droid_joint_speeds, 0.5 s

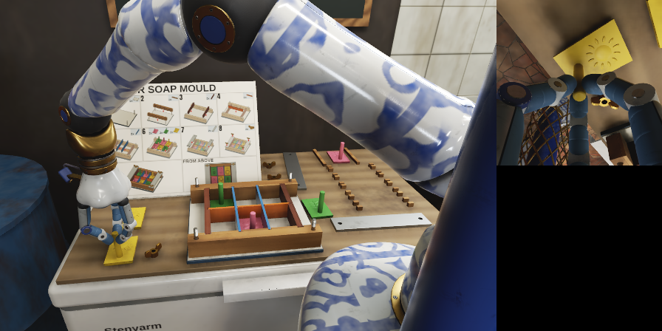R joints -74 52 -23 75 21 57 107, 342 493 923, 0 0 -100, 51 -86 0, 6, tips 0 -11 145, 10 6 146, -10 5 145. Torso joints 585. Base. Camera -184 301 1336, 88 -11 -46, -12 -99 1

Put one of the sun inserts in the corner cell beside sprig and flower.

[0.00, -0.04, -0.01, -0.01, -0.01, 0.05, 0.01, 0.97, 0.000, 0.010, -0.007, -0.014, -0.008, -0.013, 0.014, -0.008, -0.011, 0.000, 0.000, 0.000, 0.000]
